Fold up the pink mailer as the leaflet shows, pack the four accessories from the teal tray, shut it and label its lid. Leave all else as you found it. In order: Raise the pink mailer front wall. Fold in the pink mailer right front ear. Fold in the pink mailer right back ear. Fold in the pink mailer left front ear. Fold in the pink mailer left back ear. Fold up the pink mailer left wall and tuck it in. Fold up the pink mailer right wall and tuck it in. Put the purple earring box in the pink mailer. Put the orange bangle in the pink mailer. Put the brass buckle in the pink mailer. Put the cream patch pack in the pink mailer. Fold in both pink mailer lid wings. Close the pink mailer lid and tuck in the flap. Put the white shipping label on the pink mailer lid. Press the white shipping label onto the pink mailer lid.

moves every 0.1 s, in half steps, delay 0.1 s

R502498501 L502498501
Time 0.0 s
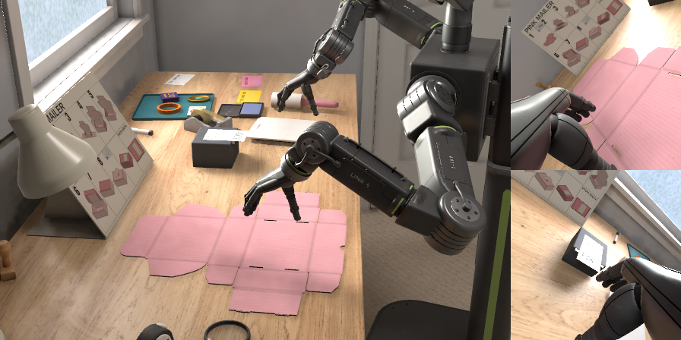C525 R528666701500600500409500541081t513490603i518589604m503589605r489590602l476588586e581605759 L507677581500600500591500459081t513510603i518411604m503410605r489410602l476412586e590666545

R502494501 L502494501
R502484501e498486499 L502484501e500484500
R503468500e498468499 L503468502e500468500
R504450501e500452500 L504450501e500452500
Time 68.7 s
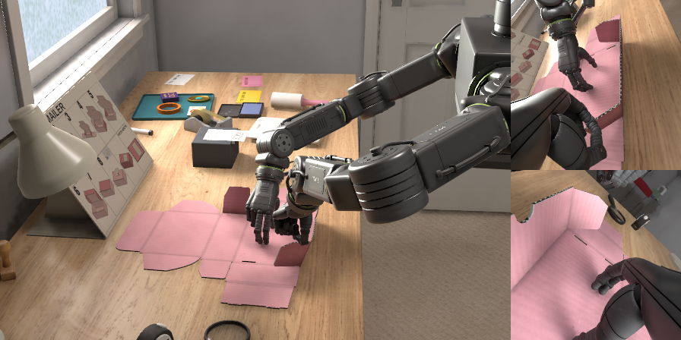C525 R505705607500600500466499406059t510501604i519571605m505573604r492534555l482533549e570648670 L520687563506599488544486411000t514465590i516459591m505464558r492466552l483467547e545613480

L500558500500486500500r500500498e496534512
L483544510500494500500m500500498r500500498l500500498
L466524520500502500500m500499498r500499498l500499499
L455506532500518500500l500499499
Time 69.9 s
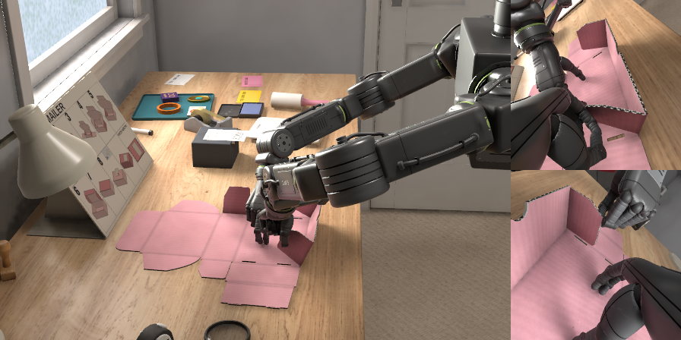C525 R505705607500600500466499406059t510501604i519571605m505573604r492534555l482533549e570648671 L512695578502599486513486402000t514465590i516459591m505462553r492464547l482465543e534615498

L544508541500530500500
L547512531500522500500
L545512522500516500500
L533510516501510498500
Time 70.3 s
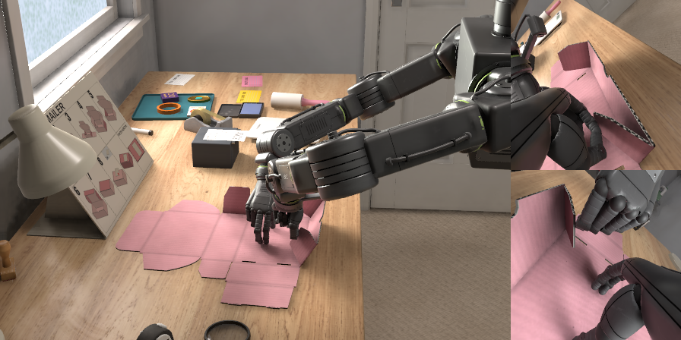C525 R505705607500600500466499406059t510501604i519571605m505573604r492534555l482533549e570648671 L518696585499599486495486401000t514465590i516459591m505462553r492464547l482465543e532616505

hold
L508502503
hold
hold
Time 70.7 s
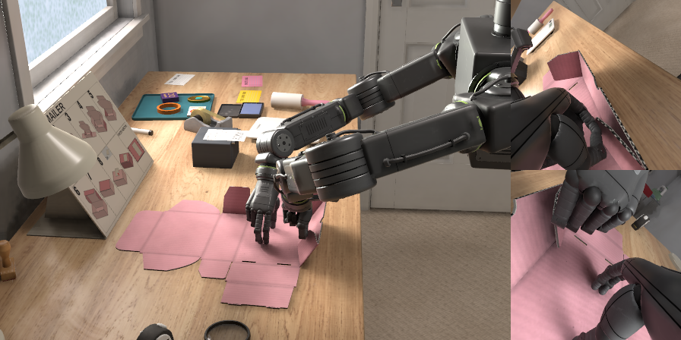C525 R505705607500600500466499406059t510501604i519572605m505573604r492534555l482533549e570648671 L523697587499599486489486402000t514465590i516459591m505462553r492464547l482465543e531618506

hold
L484490491t504483488i504515487m500500501
L467478484500498500500t503491494i502507493m500500502r500501502l500500501
L453458477504494501500t502501499i500496499m500501505r500502505l501502505
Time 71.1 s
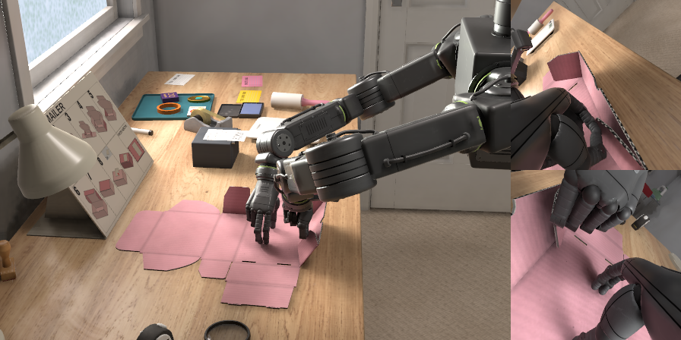C525 R505705607500600500466499406059t510501604i519572605m505574604r492534555l482533549e570648671 L523697587499599486489486402000t514465590i516459591m506462553r492464547l482465543e531617506

L448442473509492501500t501506501i499491501m500501505l501503505e510474465
L453438477512492501500l500501505e511472464
L464446482510494500500i499495501m500500502r500500502l500500503
L478464489m500500504
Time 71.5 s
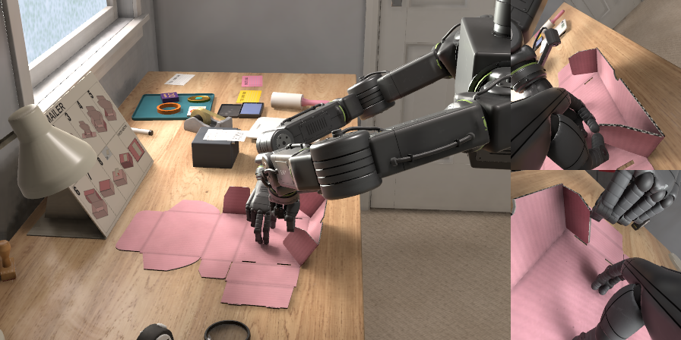C525 R505705607500600500466500406059t510501604i519572605m505573604r492534555l482533549e570648671 L516690584499599489492489401000t515468589i516453591m506463558r492466552l482467547e533614500

Lr500500502l500500501
Lm500500502r500500502
Lm500500501
Lr500500501
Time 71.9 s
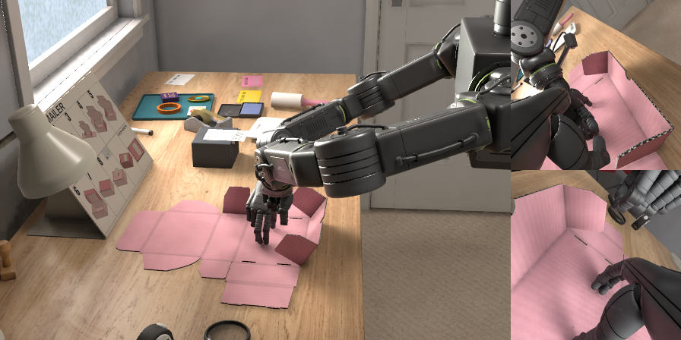C525 R505705607500600500466499406059t510501604i519572605m505573604r492534555l482533549e570648671 L513684582499600493495492400002t514471590i515449592m506463562r492466554l482467550e534612498

L500500500r500500501
hold
L486502495504500498500t500506500i499495500
L465504487508502499500t499511501i498489500
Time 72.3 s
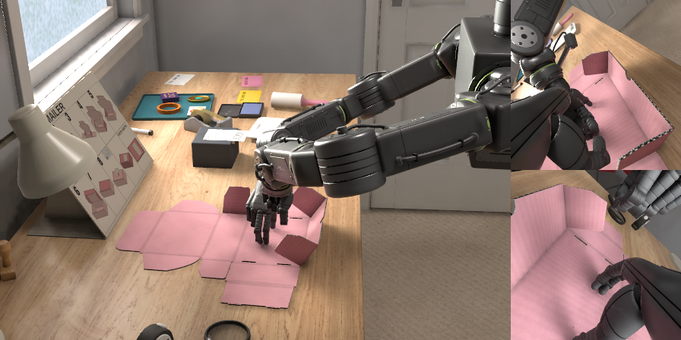C525 R505705607500600500466499406059t510501604i519572605m505573604r492534555l482533549e570648671 L513684582499600493495493400003t514472590i515449592m506463562r492466555l482467550e534612498

L433508477516506499500t499514501i498486500
L404512467523508499500
L384520460528508498500t499506499
L375530456530508499500
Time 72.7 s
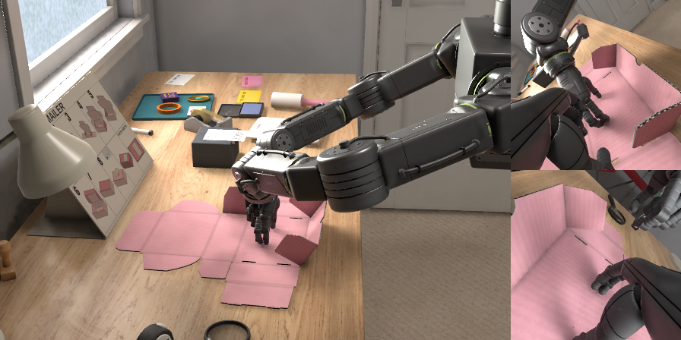C525 R505705607500600500466500406059t510501604i519572605m505574604r492534555l482533549e570648671 L504685580500600500492500400023t514485591i513436592m506463562r492466556l482467550e535617497

L382546456530506499500
L394566460528504498500
L417576466526502498500
L441572476520500499500
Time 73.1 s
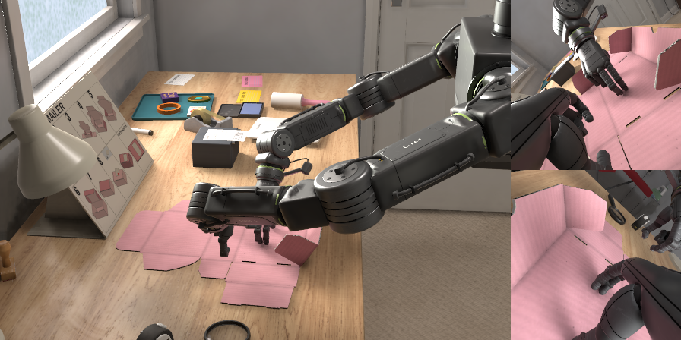C525 R505705607500600500466499406059t510501604i519572605m505573604r492534555l482533549e570648671 L482693572503598518488519403026t513487590i513434592m506463562r492466556l482467550e535630505

L465560487
L484548498504498501500
L492540504
L497536508e499508602
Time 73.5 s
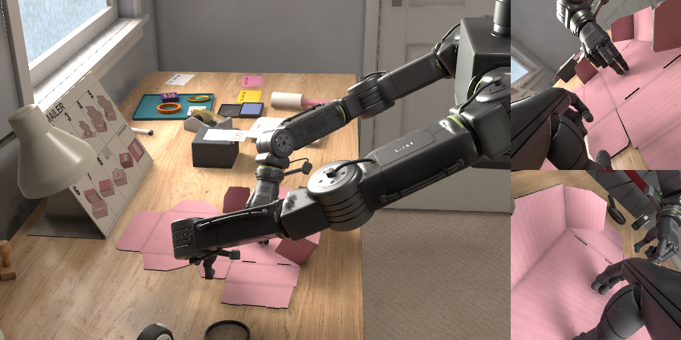C525 R505705607500600500466499406059t510501604i519572605m505573604r492534555l482533549e570648671 L476703570503596526488526404026t513487590i513434592m506463562r492466556l482467550e534638521

L502528511e501504589
L507518515e502504543
L506508516e503504507
L505502518e499504502
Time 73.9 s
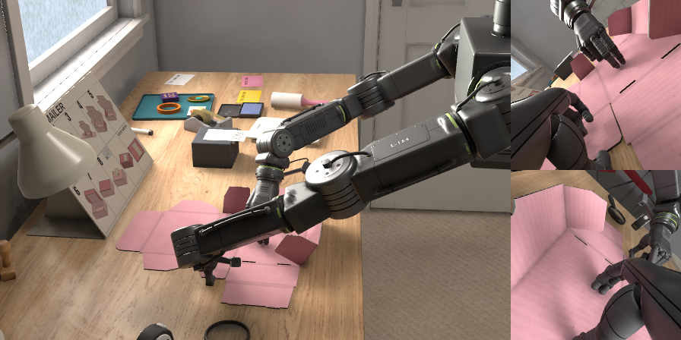C525 R505705607500600500466499406059t510501604i519572605m505574604r492534555l482533549e570648671 L476707572503597526488526404026t513487590i513434592m506463562r492466556l482467550e534639533

L503502517t501500500
L502502514t501499500
L502498511t501497500e500502497
L502492511e499502470
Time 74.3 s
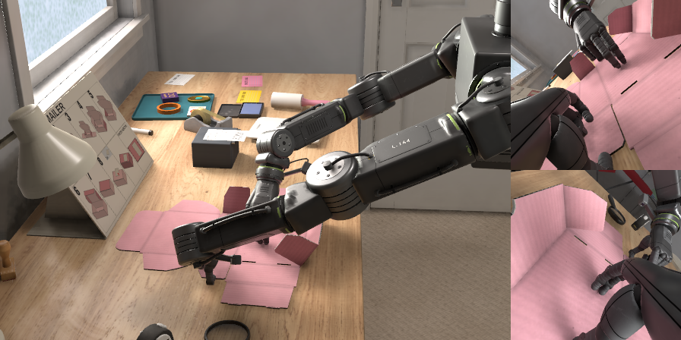C525 R505705607500600500466499406059t510500604i519571605m505573604r492534555l482533549e570648671 L476707573503597525489525404028t514490591i513434592m506463562r492466556l482467550e534639533

L504484512t500495499
L505474513
L507466517t499493498
L508460523t499492497
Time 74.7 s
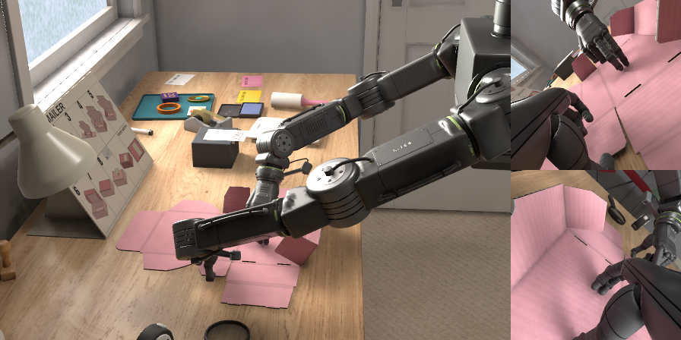C525 R505705607500600499466499406059t510500604i519571605m505573604r492534555l482533549e570648671 L475704574503597525489525404029t514491592i513434592m506463562r492466556l482467550e534639526

L508458530
L508458527t500498499
L505464521t500502501
L504478512t500503501
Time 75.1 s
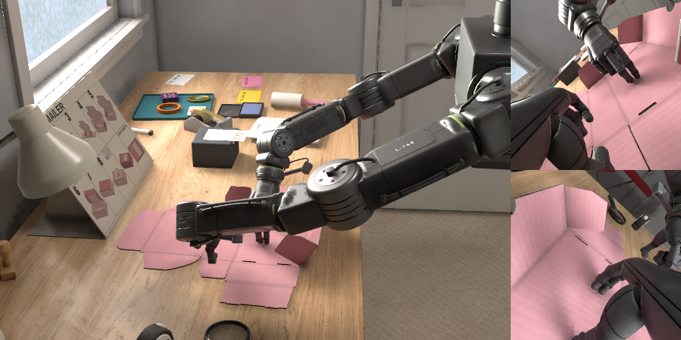C525 R505705607500600500466500406059t511501604i519572605m505573604r492534555l482533549e570648671 L477697579503597525488525404023t513484589i513434592m506463562r492466556l482467550e534637520

hold
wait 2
L500500500
L500502497
L495512479500502500500
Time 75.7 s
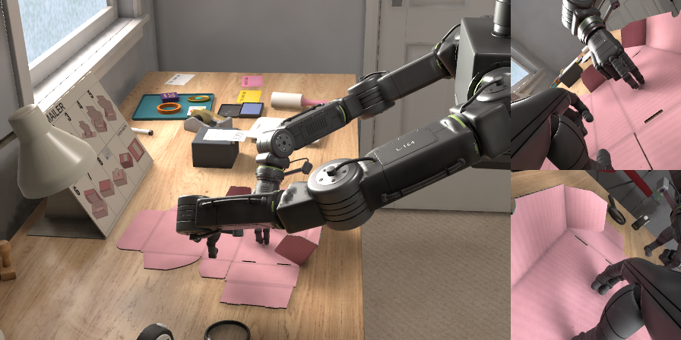C525 R505705607500600499466499406059t511501604i519572605m505573604r492534555l482533549e570648671 L477695580503597525488525404025t513486590i513434592m506463562r492466556l482467550e534636518

L493524458
L491532450
L492536453500502500500
L493538468
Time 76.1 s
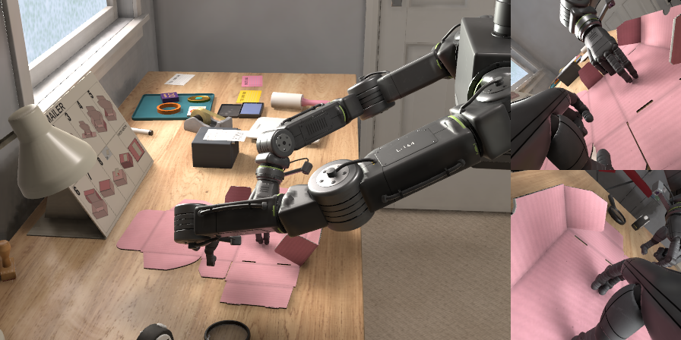C525 R505705607500600499466499406059t511501604i519572605m505573604r492534555l482533549e570648671 L476698575503597525488526404025t513486590i513434592m506463562r492466556l482467550e534637519

L496536485
L498528496
L502520501e498498572
Le500496556
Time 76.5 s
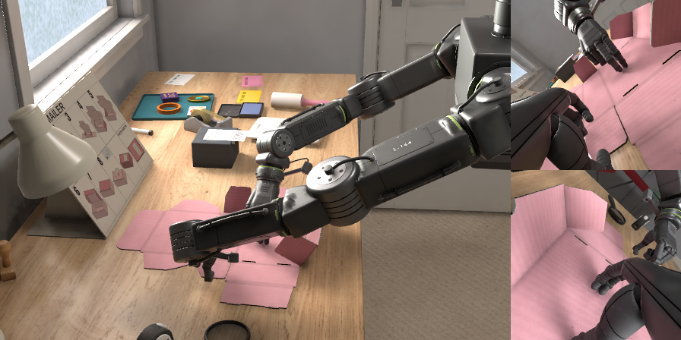C525 R505705607500600499466499406059t511500604i519571605m505573604r492534555l482533549e570648671 L475704571503597526487526404025t513486590i513434592m506463562r492466556l482467550e534638528

hold
hold
hold
hold
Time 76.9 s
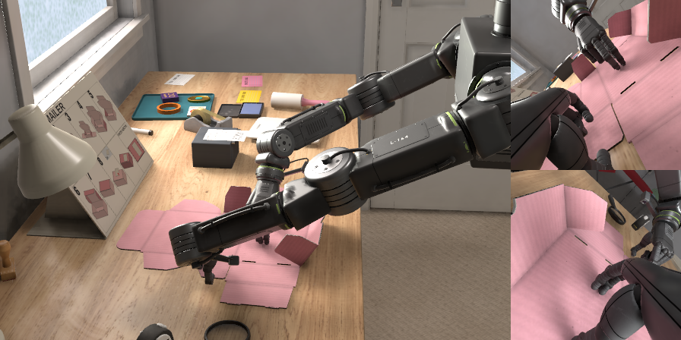C525 R505705607500600499466499406059t511500604i519571605m505573604r492534555l482533549e570648671 L475705571503597525487526404025t513486590i513434592m506463562r492466556l482467550e534638535

hold
Le500498514
R508526499 L504500498 B501500500
R510526497 B502500499
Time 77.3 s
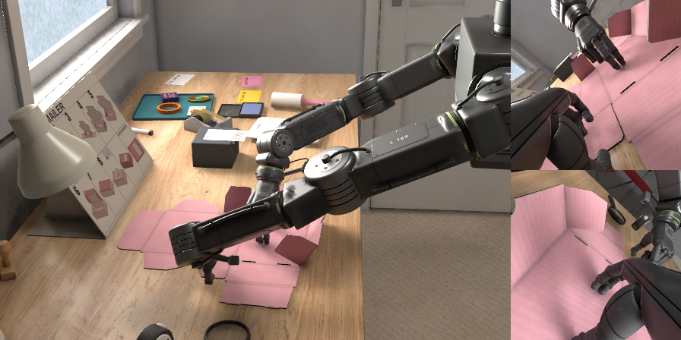C525 R505705607500600499466499406059t511500604i519571605m505573604r492534555l482533549e570648671 L475705571503597525487526404025t513486590i513434592m506463562r492466556l482467550e534638535

R510526497 L503502495 B502500499
hold
hold
hold
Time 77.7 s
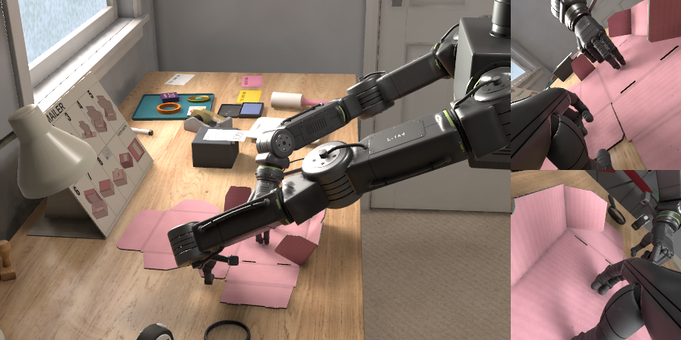C525 R505705607500600499466499406059t511500604i519571605m505573604r492534555l482533549e570648671 L475705571503597525487526404025t513486590i513434592m506463562r492466556l482467550e533637540

hold
R501500498500500500500
R506500495 B503500499
R512500489500498500500 B507499497
R519502484i500502500 B510498496
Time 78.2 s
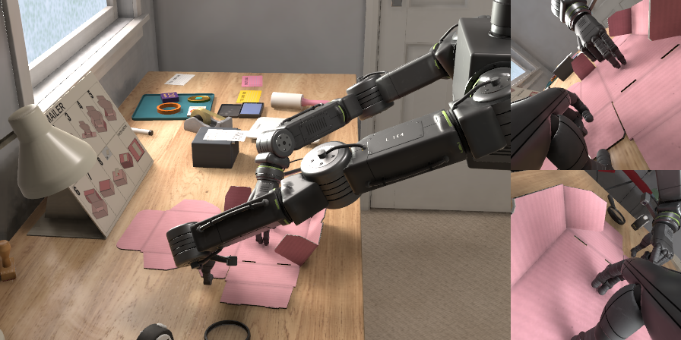C525 R505704607500600499466499406061t512501605i520576605m505573605r492534555l482533549e570648671 L474706571503597525486526404025t513486590i513434592m506463562r492466556l482467550e533637540

R522502483 B511498495
R524502483500498500500 B511499495
R522502483 B509499496
R516502487t499502500i500499500 B506499497
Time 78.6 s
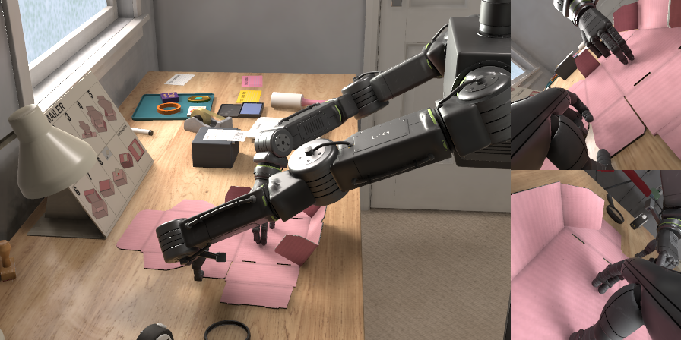C525 R504704607500600499466499406061t514502605i520577605m506575605r492534555l482533549e568649674 L469706575504597525485525404025t513486590i513434592m506463562r492466556l482467550e528637543

R513502492r500500499
hold
hold
Rt500501500
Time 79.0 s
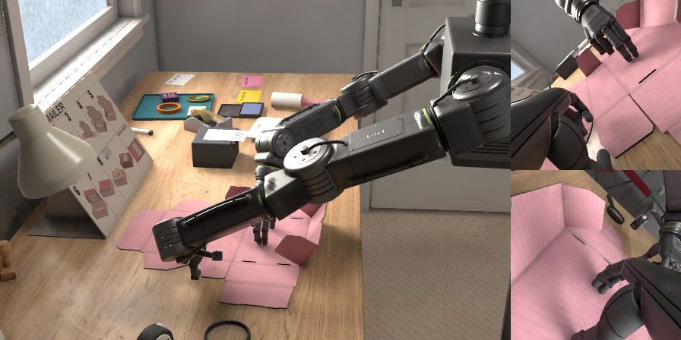C525 R504704607500600499465499406060t512503605i520576605m505575605r492534554l482533549e568649675 L468706576504597525485525405025t513486590i513434592m506463562r492466556l482467550e526637544

Ri500501500
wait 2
R503498500
L504496498
Rr500500501 L498496496499498502500
Rt500499500m500502500r500500502l500500501 L494496491e498504450
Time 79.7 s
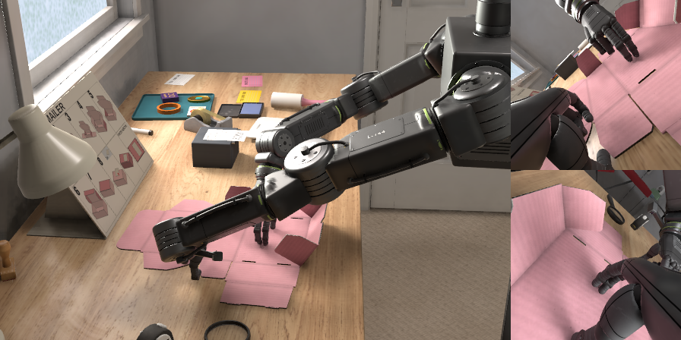C525 R504704607500600499465499406060t512503605i520577605m505575605r492534554l482533549e568649675 L468706576504597525485526405025t513486590i513434592m506463562r492466556l482467550e526637544

L492496487499496502500e499506426
L495492482499494502500e501508405
L507490480499492502500e503508395
L515486482499492502500e512504393
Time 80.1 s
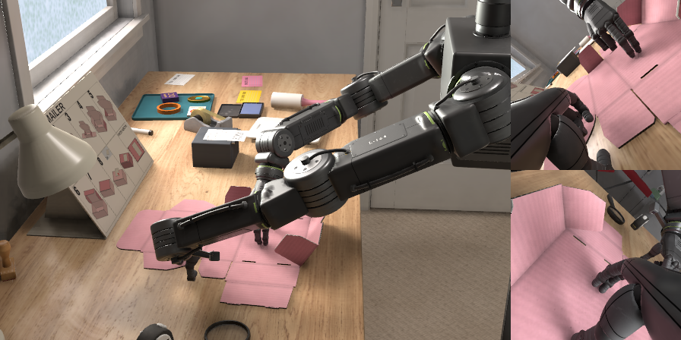C525 R504704607500600499465499406062t512503605i520577605m505577605r492534556l482533550e568649676 L466705574503597524487524404025t513486590i513434592m506463562r492466556l482467550e526638534

L527480482502492501500e517500392
L538478485503492500500
L545478488504492498500
L543480491
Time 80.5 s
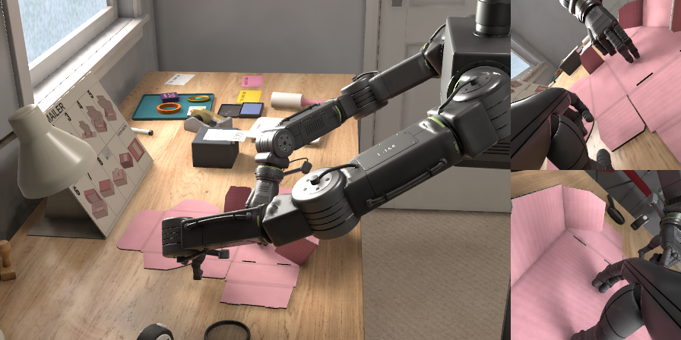C525 R505704607500600499465499406062t512503605i520577605m505577605r492534556l482533550e568649675 L470703571501597524491524403025t513486590i513434592m506463562r492466556l482467550e528638515

L536484494504496498500
L524490497
hold
hold
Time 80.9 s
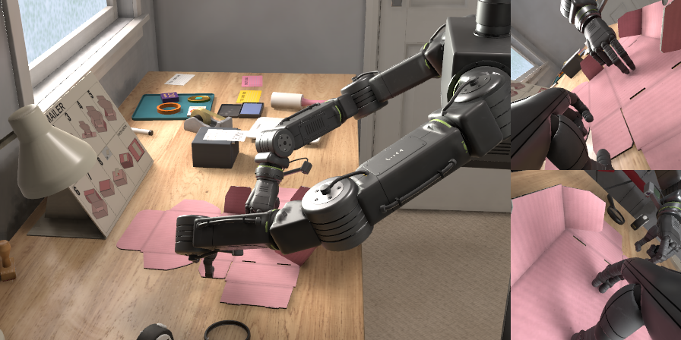C525 R505704607500600499465499406062t512503605i520577605m505577605r492534556l482533550e568649675 L475700570501597525494526404025t513486590i513434592m506463562r492466556l482467550e531637505

hold
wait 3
R502500501 L504496501
hold
hold
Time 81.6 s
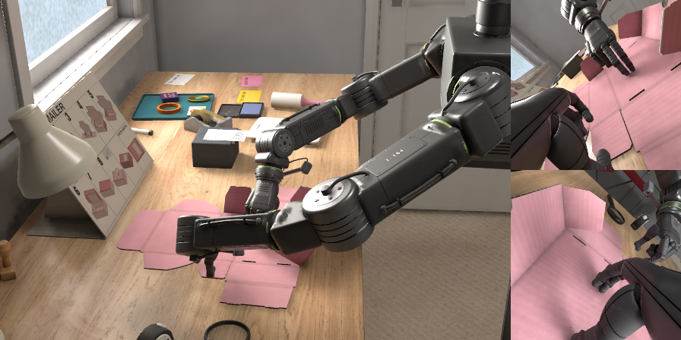C525 R504704607500600499465499406062t512503605i520577605m505577605r492534556l482533550e568649675 L476700570502597526494526404025t513486590i513434592m506463562r492466556l482467550e531637504

hold
Rm500499500
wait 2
R500488507
R497482515500502500500
R492486526502504501500 L503506502
